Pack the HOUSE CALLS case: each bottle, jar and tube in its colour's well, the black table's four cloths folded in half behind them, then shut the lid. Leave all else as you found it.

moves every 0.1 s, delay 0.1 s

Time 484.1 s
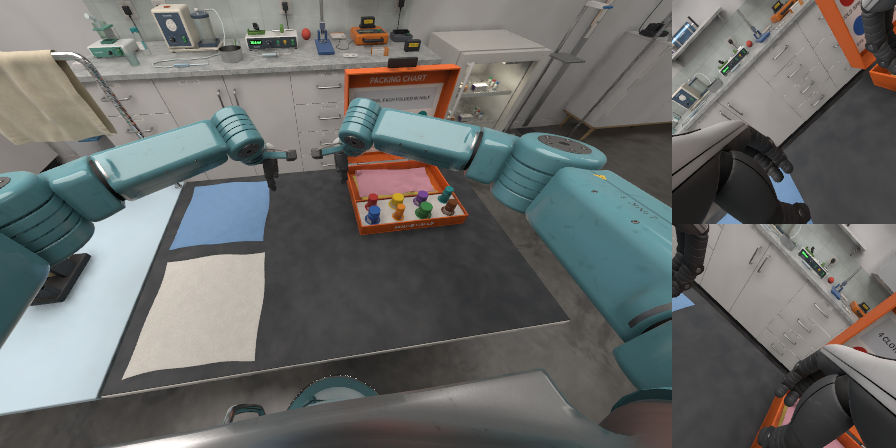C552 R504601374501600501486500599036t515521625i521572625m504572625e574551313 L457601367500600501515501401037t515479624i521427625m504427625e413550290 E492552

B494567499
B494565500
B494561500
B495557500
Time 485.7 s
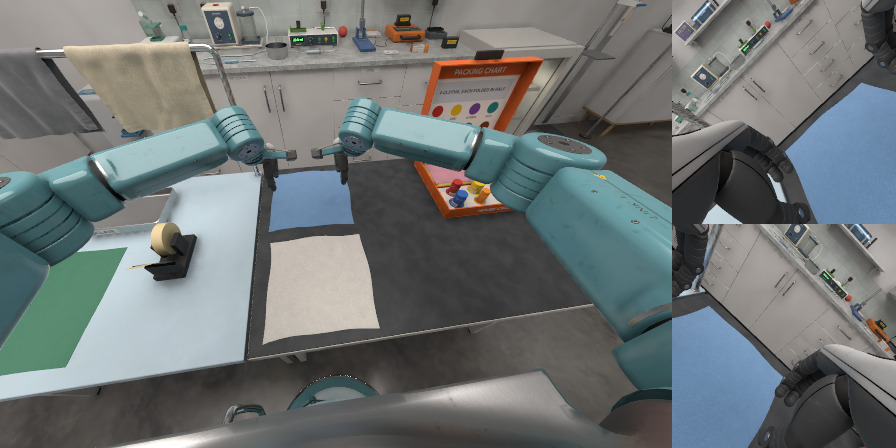C552 R504601374500600501486499599036t515521625i521572625m504572625e570551312 L457601367500600501515501401037t515479624i521427625m504427625e409550289 E492552

hold
hold
R500500497 L500500497
R501500493 L500500493
R502500487 L501500486
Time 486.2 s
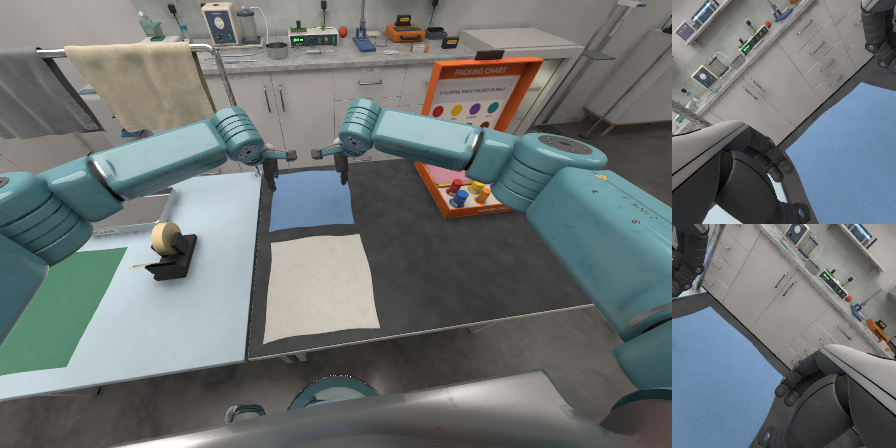C552 R504601373500600501486499599036t515521625i521572625m504572625e571551312 L457601366500600501515501401037t515479624i521427625m504427625e409550289 E492552

R502500481 L502501480
R502501473 L502501473
R504502467 L502502467
R504503464 L503503464
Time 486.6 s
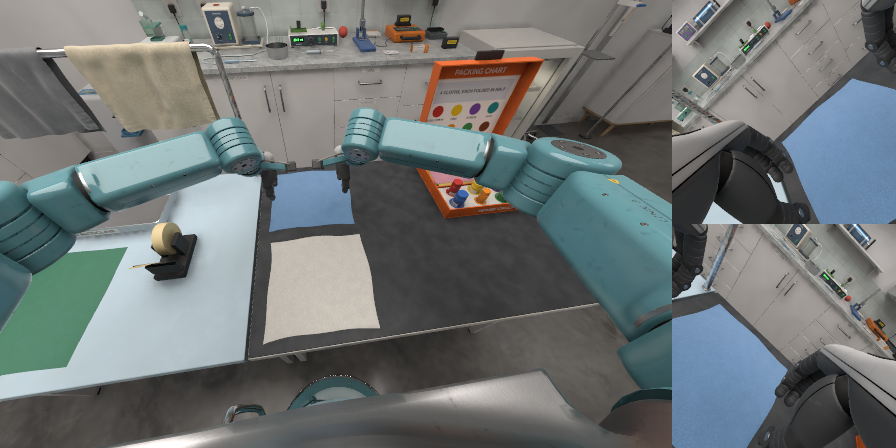C552 R504601363500600501486499599036t515521625i521572625m504572625e575552311 L458601357500600501515501401037t515479624i521427625m504427625e404551287 E492552

R504503464499500500500e514501496 L504503464499500500500e487501492
R504504465 L504503465e489500493
R504504465 L504504465e490501493
R505504465 L504505464
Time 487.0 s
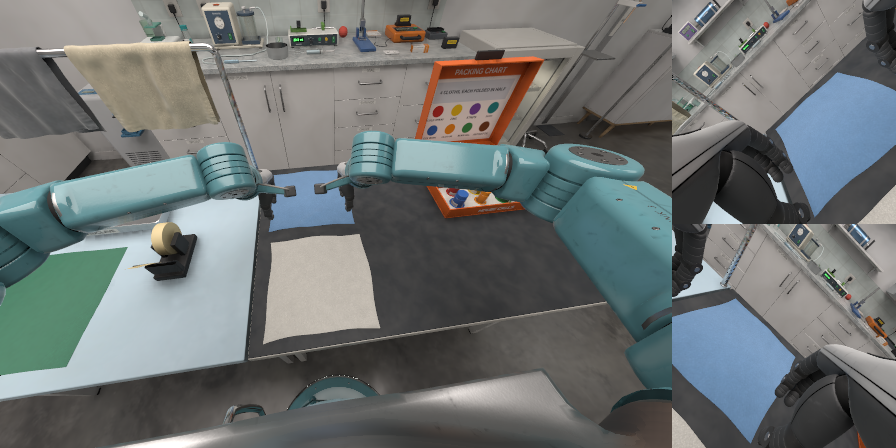C552 R506602348500600501486499599036t515521625i521572625m504572625e582553309 L459602342500600501515501401037t515479624i521427625m504427625e398552283 E492552

R505505465 L505504464
R505506464 L505506464
R505507463 L505507464
R506508463e506506496 L505508464
